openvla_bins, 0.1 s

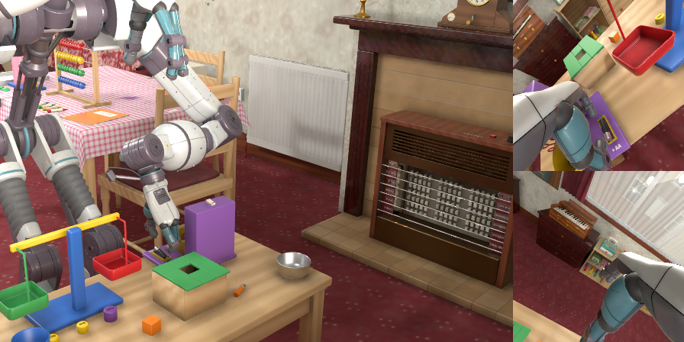R -182 -194 1071, -4 94 33, 71 26 -65, 119, tips 21 -14 152, 30 130 154, 6 130 155. L -252 194 1624, -6 83 56, -63 -46 62, 31, tips 24 -22 135, 24 -93 136, 8 -54 92. Camera 784, 3 -94 -33

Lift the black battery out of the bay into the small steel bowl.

128 128 128 128 128 128 255 128 128 128 128 128 128 128 128 128 128 126 127 127 144 131 47 128 125 128 128 131 128 128 128 128
